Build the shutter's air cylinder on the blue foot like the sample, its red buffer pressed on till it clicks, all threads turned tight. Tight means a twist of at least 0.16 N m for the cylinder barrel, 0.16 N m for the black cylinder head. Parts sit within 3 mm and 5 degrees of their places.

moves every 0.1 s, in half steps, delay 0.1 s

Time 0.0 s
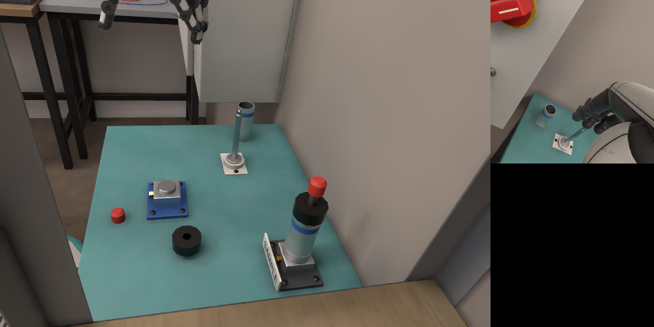C539 R463553410500600500600500504136t521485675i530648677m506649678r482650673l460647646e329500384

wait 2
Ri501500500m501500500r500485502l500497502
Ri503500500m502500500r501441491l502469509
Rm503500500r502416458l509424494
Ri503501500r503429424l510414454
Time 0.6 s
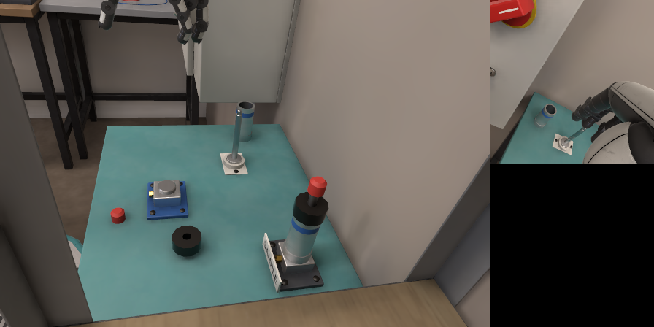C539 R463553410500600500600500504136t521485675i532648677m508649678r483589661l464609655e329500384

Rr501468434l505446433
Rr501494465l502484452
R500500500l500501479
Ri500499500r501500497l501501493
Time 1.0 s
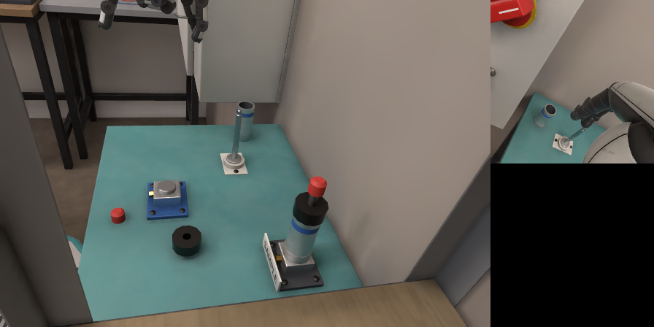C539 R463553410500600500600500503136t521484675i534648677m509649678r485557596l469554591e329500384

R504502500502494496500t500506502i500494501m500494500
R514508502501488492500t500511502i500489501m500488500
R527518508503478484500t500511501i500493499m500488500
R541526511502466475500t500511500m500488500
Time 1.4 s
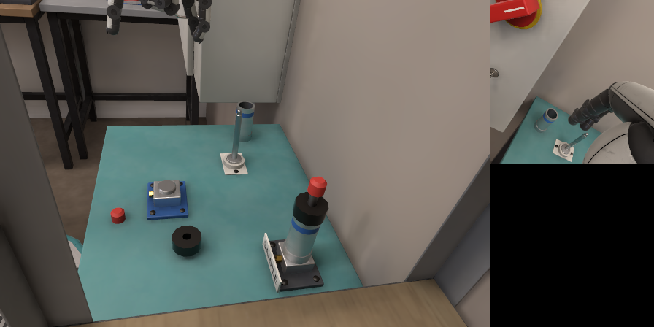C539 R466555411504600500599496511125t522492677i534637680m509640678r486557594l469555585e329500385

R548532510501464472500t500509499i500494498m500488500
R554534506499466471500t500511500i500489500m500488500
R556536502498470475500t500512500i500488500m500488500
R555538498499474478500t500512500i500487500m500488500
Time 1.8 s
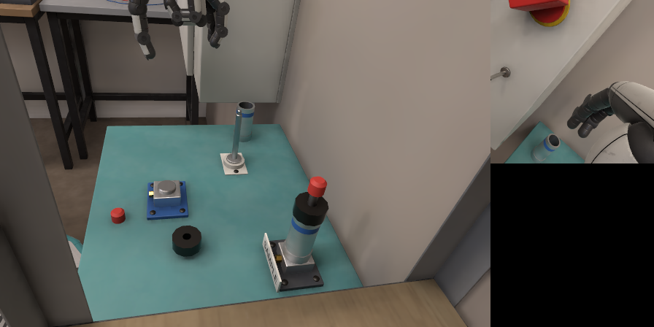C539 R478562413522598503591479537099t522505677i534627678m509625678r486557594l469555585e331500386

R558542497499478482500t500510500i500488500m500488500
R563542495500480485500t500510500i500488500m500488500
R565542502499478487500t500510500i500488500m500489500
R564542508497476488500t500510500i500495500m500495500
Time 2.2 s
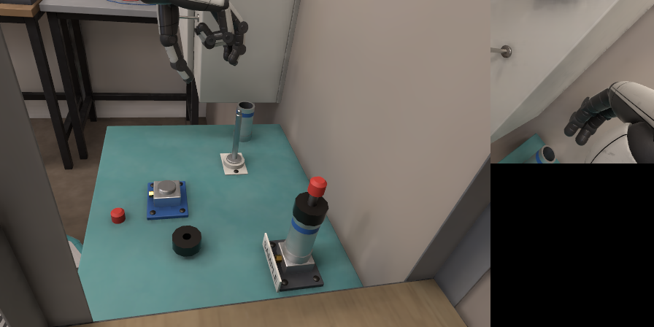C539 R491571413532595506580470553071t522519677i534611678m509610678r486557594l469555585e343498388

R553536514495478491500t500501500i500499500m500499500
R534524517493484495500t500505499i500496499m500495499r500501499l501500498
R518512514495490496500t500501500i500497500m500499500r500501500l501500500
Rt500504500i500498500m500498500l501500500
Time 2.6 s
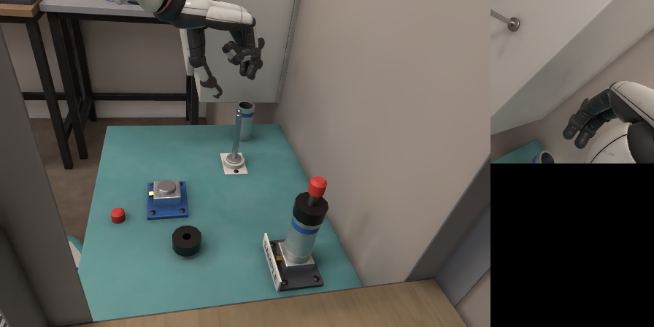C539 R502578417535594506569470566056t522526676i534605677m509604677r486557593l470555584e360499387

Rt500511499i500495500m500496499r500500497l500501497
Rt500502500i500499500m500499500r500499500l500501500
Rt500498500i500501500m500502500r500500501l500500501
hold
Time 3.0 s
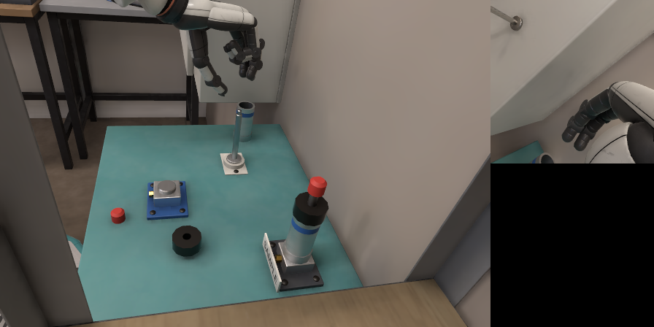C539 R502578417536593506569469566049t522532676i534602678m509602677r486557592l470556583e360499387

Rr500500501
R496496498
hold
hold
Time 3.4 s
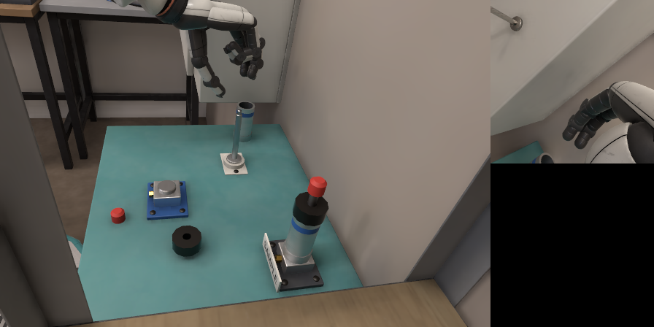C539 R502578417536593506569469566056t521528676i534605678m509605678r486557594l469555585e359499387

hold
R509510504498498504500
R522520510499498508500
R530530511497500516500
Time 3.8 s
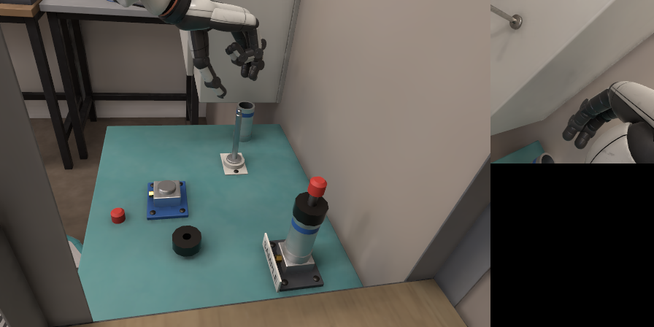C539 R504580418533594506569472566056t522528676i534605678m509605678r486557594l469555585e364500388

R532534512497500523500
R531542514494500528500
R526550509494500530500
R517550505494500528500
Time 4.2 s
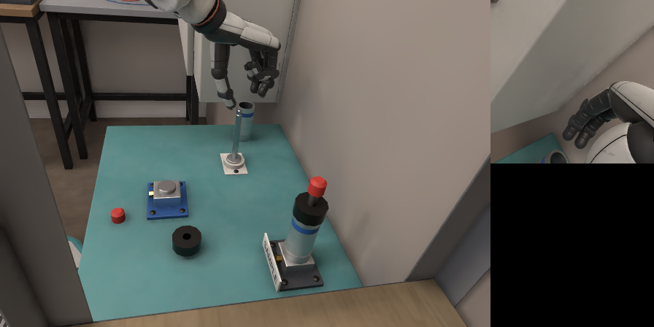C539 R509589420515599503573487567056t522527676i534605678m509605678r486557594l469555585e376503388

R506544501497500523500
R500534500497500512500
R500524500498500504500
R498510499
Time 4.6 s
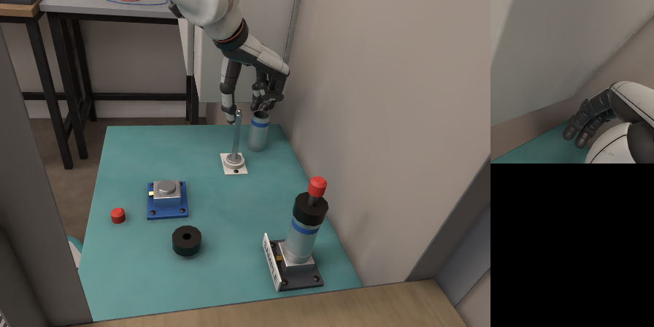C539 R510598420500600500574500567056t522527676i534605678m509605678r486557594l470555585e388509389

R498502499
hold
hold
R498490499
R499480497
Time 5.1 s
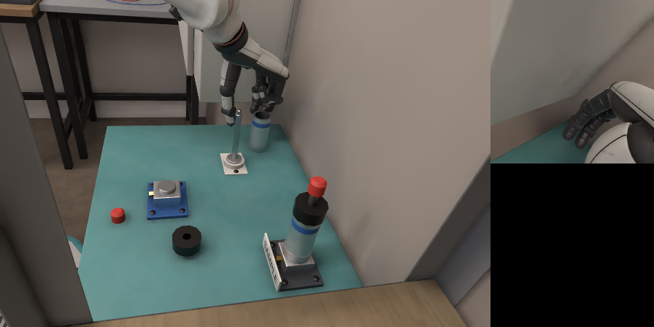C539 R510599420500600500574500567056t522527676i534605678m509605678r486557594l469555585e389509389

R496466494502504496500
R494454489503506488500
R489438480505512474500
R487432470508516462500
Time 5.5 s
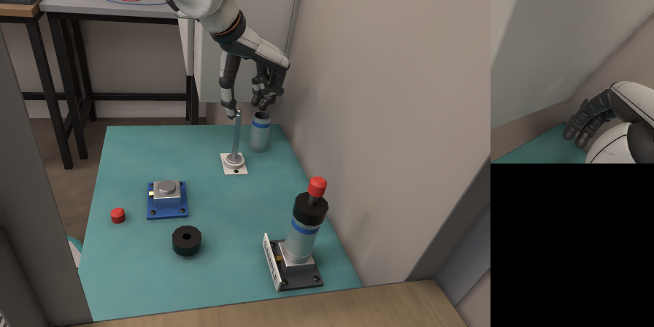C539 R510591419507600501576494565056t522527676i534605678m509605678r486557594l470555585e380505389

R487436466508518462500
R490452467508516471500
R498470471507510479500
R502486475504506486500
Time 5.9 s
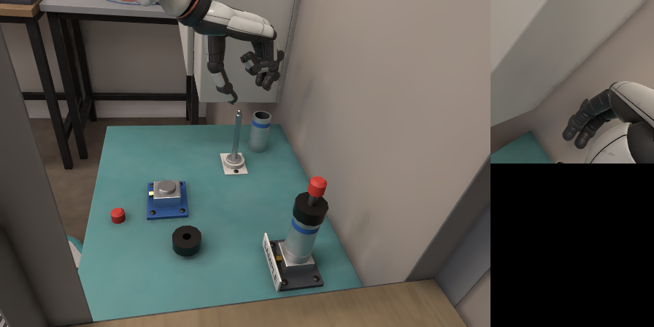C539 R509578412532595505579470554056t522527676i534605678m509605678r486557594l470555585e364500387

R508508486501502494500
R511520496
R506516501
R500504500
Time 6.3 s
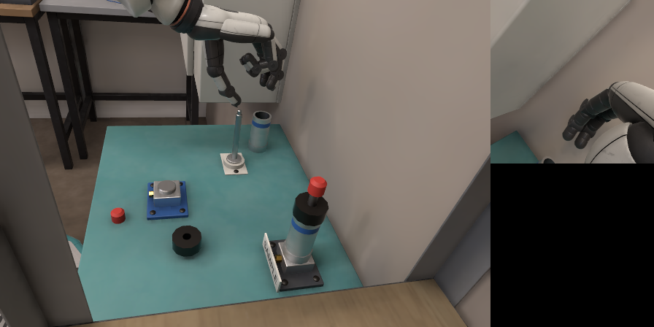C539 R511580410536593505578466552056t522527676i534605678m509605678r486557594l470555585e365500387

hold
hold
R508508501498500504500
R519516502499500508500
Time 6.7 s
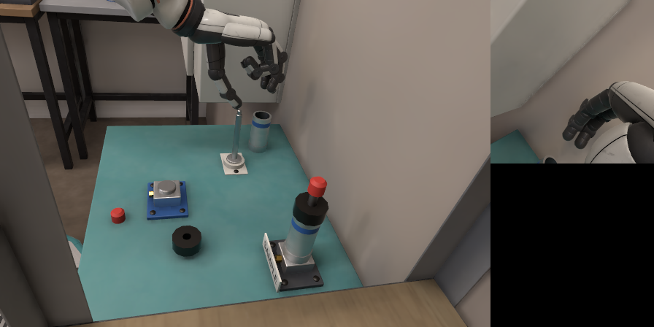C539 R512581410536593505578467552056t522527676i534605678m509605678r486557594l470555585e367501387

R526522505499500517500
R529526504498500525500
R527532503496500529500
R523538501495500531500
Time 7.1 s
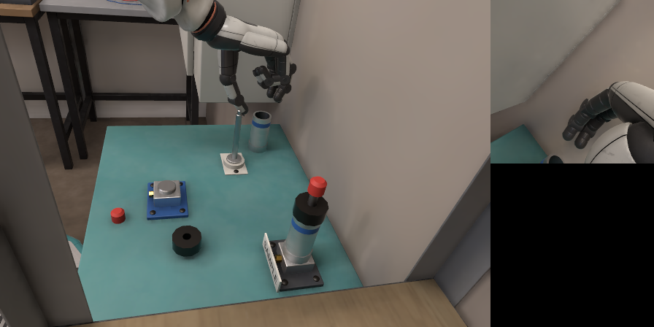C539 R517587411521598503582480553056t522527676i534605678m509605678r486557594l470555585e381505387

R515542500494500528500
R506542501496500524500
R502534501498500514500
R500526500
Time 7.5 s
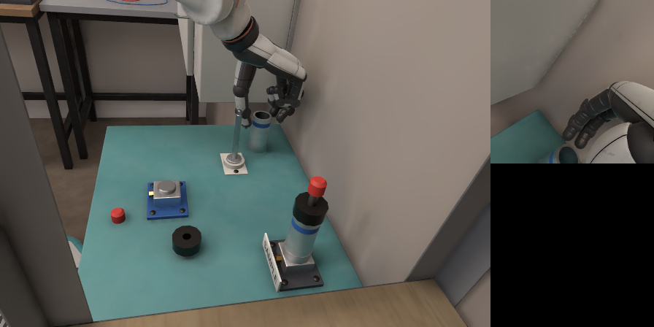C539 R519596411500600500585500553056t522527676i534605678m509605678r486557594l470555585e393511388

R498512499
R498502499
hold
hold
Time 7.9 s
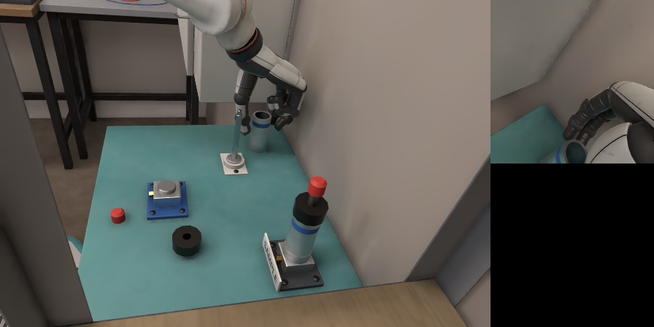C539 R519599411500600500585500553056t522527676i534605678m509605678r486557594l470555585e393511388

Rt500505500i500496500m500496500
hold
Rt500505500i500496500m500496500
Rt500504500i500496500m500496500
Ri500496500m500496500
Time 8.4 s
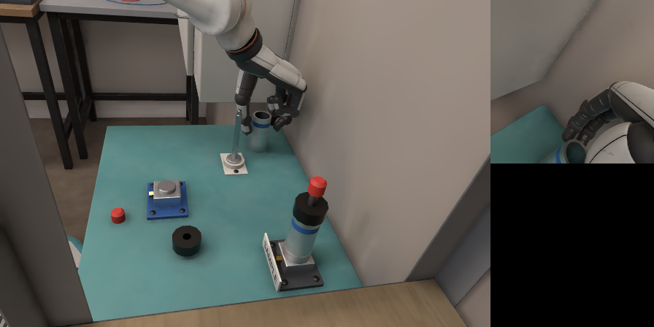C539 R519599411500600500585500553048t522532676i534601678m509601678r486557594l470555585e393511388

Rt500503500i500496500m500496500
Rt500503500i500496500m500496500
Rt499504500i500496500m500496500
Ri500496500m500496500
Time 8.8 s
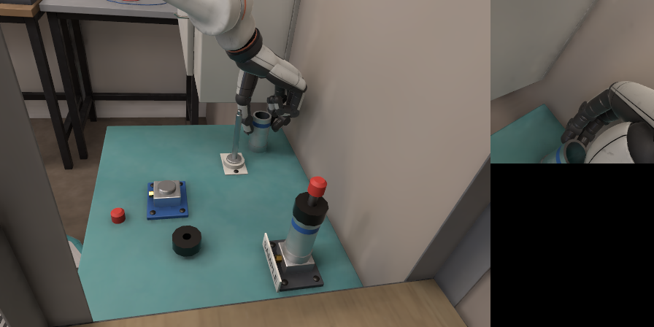C539 R519599411500600500585500553038t522536676i534595678m509596678r486557594l470555585e393511388

Rt500499500i500496500m500496500
Rt500498500i500501500m500496500
Ri500501500m500496500
Rm500499500
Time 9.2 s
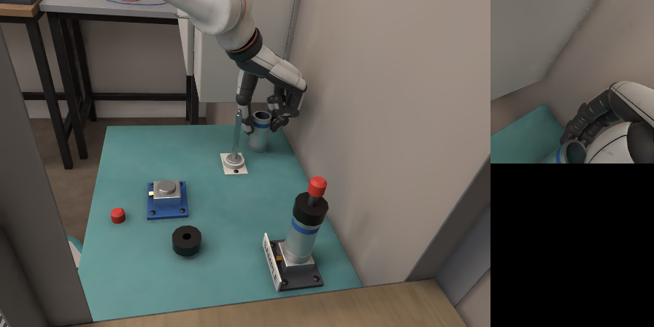C539 R519599411500600500585500553036t521536677i534593678m509592678r486557594l470555585e393511388

Rt501509498i500495499m500497499r500500498l501500498
Rt501515497i499492499m500495498r500500496l501501496
Ri499493498r500500496
R498492499t501515497i499492498m500493497r500500496l501501496
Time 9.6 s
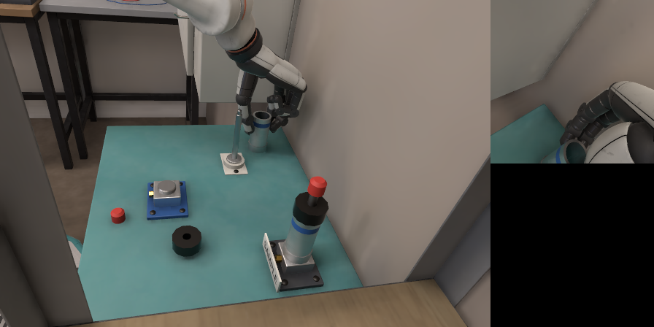C539 R519599411500600500585500553033t521537676i534592678m509591678r486557592l470556583e393511388

R498484499t501518496i499491498m500491497r500500496l501501496
R498468499t502519495i499490497m500491496r500500496
R496452498t502520495i498489497m500490496r500501496l500501497
R495428496500494500500t502522494i498488497m499489496r500501496l500501497
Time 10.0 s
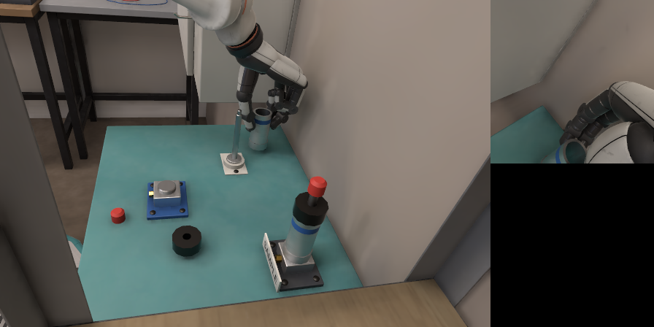C539 R519596411500600500585500553031t521539676i534592678m509590677r486557587l470557578e392511388

R491408492500486500500t502525493i498487496m499488495r500501496l500501497
R484394482500474500500t502528492i498485496m499487495r499501496l500501497
R473386471500462500500t503529491m500487495l500501497
R461396455499456502500r499502498
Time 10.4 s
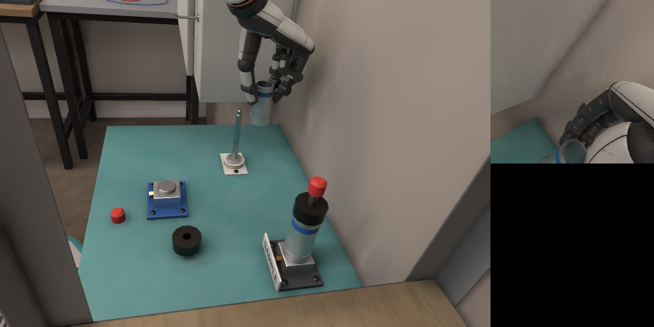C539 R518578409501600500578500562030t521539676i534591678m508589677r486558582l470558574e391510387

R448412438501452503500i497485495
R437436425501450503500
R428462414500452504500i497484495r500502499
R424488410500452504500
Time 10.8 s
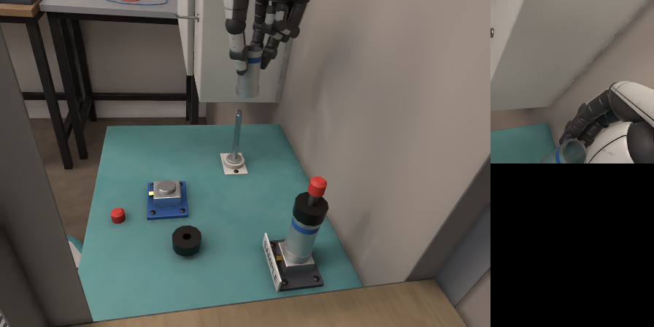C539 R507559397502600499552499586030t521539676i534591678m509589677r486559580l469559573e392511381

R424512408500452504500
R425534411499452506500
R428552414499452508500
R435566424499456508500
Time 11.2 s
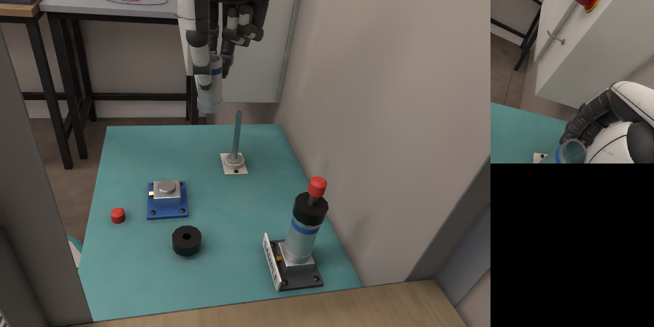C539 R489562375503600500514500599030t521539676i534591678m509589677r486561579l469559572e390511373

R444578434499462506500
R458580451499474506500
R473574471498486506500
R486560487
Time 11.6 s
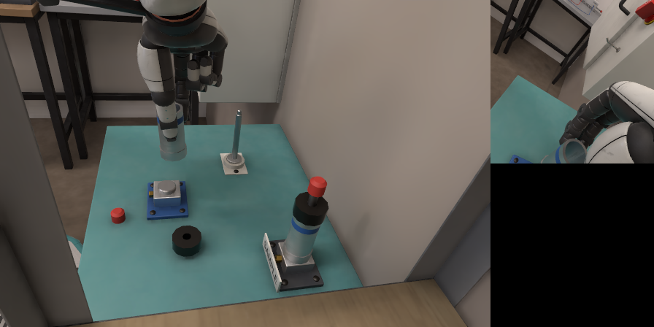C539 R479576363502600501491499600030t521539676i534591678m509589677r486561579l469559572e390512369

R493542497498498504500
R496524498
R498508499
hold
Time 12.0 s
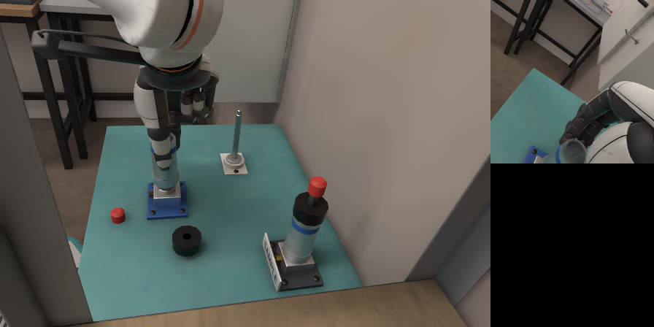C539 R477586361500600500488500599030t521539676i534591678m509589677r486561579l469559572e391513369

hold
R499506502501500503500
R501514503502500505500
R502516501503500503500
R500510500502500501500
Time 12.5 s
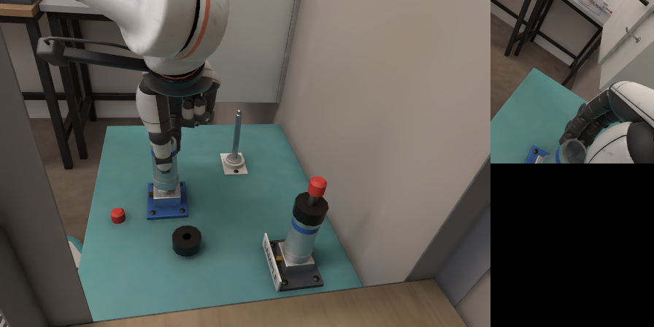C539 R477588362498600501488499599030t521539676i534591678m509589677r486561579l469559572e393514368

R497506501
R497504501
hold
hold
